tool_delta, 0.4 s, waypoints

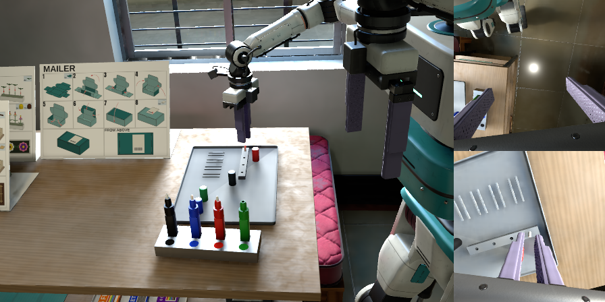R 2 744 1350, 1 100 0, 53 0 85, 19. L 188 391 661, 0 100 0, 16 0 -99, 128. Base. Camera 1591, -3 51 86, 100 7 0

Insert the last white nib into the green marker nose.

R498501529500500500500 L500500500
